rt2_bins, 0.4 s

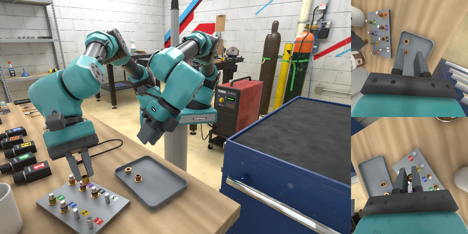R 882 -354 982, 53 30 -79, 41 -91 -7, 13. L 750 -213 987, 1 -58 -81, -59 65 -47, 25. Camera 1264 -222 1250, -92 16 -37, 17 99 0

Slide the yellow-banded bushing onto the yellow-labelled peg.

0 152 117 111 110 139 119 255 133 131 130 150 96 100 188
